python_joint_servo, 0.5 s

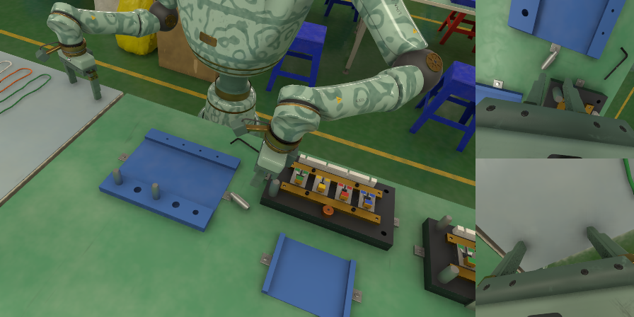R joints 6 -2 14 102 130 130 118, 359 -310 14, 0 0 -100, 0 -100 0, 110. L joints 13 58 -24 111 97 -100 -8, 364 334 108, 2 -21 -98, -93 -37 6, 32. Torso joints 433. Base. Camera 794 529 644, -59 -35 -73, -60 80 11
right.servo_j([0.098, -0.038, 0.253, 1.778, 2.270, 2.274, 2.055])
right.gripper.move(0.110)
left.servo_j([0.228, 1.018, -0.424, 1.929, 1.694, -1.738, -0.140])
left.gripper.move(0.032)
torso.move(0.433)
base.move(0.000, 0.000, 0.000)

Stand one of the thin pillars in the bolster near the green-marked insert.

right.servo_j([0.098, -0.036, 0.252, 1.780, 2.269, 2.278, 2.054])
left.servo_j([0.296, 0.873, -0.447, 1.675, 1.694, -1.768, -0.790])
